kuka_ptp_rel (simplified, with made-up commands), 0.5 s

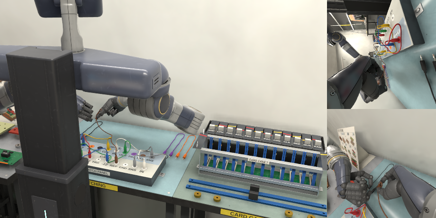R joints 11 59 -76 74 76 -43 45, 479 181 128, -43 64 -63, 89 43 -16, 0, tips 14 37 124, 16 57 125, 7 45 63, -10 43 56, -22 42 51. L joints 68 62 -86 79 122 -85 -154, 459 202 117, 49 -62 -62, 79 62 0, 5, tips 18 -32 106, 18 -62 108, 6 -43 74, -10 -40 66, -21 -39 60. Torso joints 561. Base. Camera -829 -551 787, 88 28 -39, 31 -95 1

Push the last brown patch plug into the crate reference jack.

R: PTP_REL {A1 -0.01, A2 0.07, A3 0.07, A4 -0.05, A5 0.12, A6 -0.08, A7 -0.06}
R: GRIP(0.5)
L: PTP_REL {A1 3.40, A2 2.82, A3 0.75, A4 2.75, A5 2.57, A6 -2.32, A7 1.47}
L: GRIP(5.3)
